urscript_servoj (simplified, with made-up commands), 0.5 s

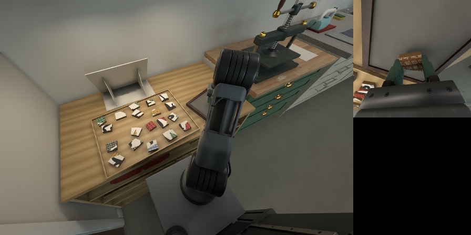R joints 43 34 99 1 48 -7, 408 -325 66, 0 1 -100, -60 -80 -1, 44. Torso joints 448. Base. Head -27 54. Camera 5 133 666, 52 -27 -81, -46 -89 0
servoj([0.7549, 0.5853, 1.7218, 0.0108, 0.8366, -0.1156])
rq_move(137)
set_torso([0.448])
set_base([0.000, 0.000, 0.0000])
set_head([-0.4762, 0.9428])

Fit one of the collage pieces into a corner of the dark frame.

servoj([0.9432, 0.7936, 1.3529, 0.0050, 0.9969, 0.1931])
rq_move(142)
